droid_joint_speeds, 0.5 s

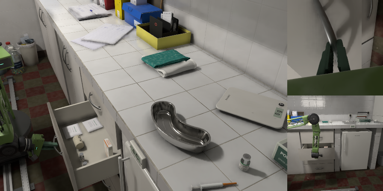R joints 2 74 113 106 64 -98, 776 185 65, 21 86 -47, -11 -45 -88, 11. Torso joints 584. Base. Camera 1845 -116 1059, -63 54 -55, 66 75 -1

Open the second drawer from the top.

[0.14, 0.00, 0.03, -0.12, -0.01, -0.04, 1.00, 0.000, 0.000, 0.000, 0.000]
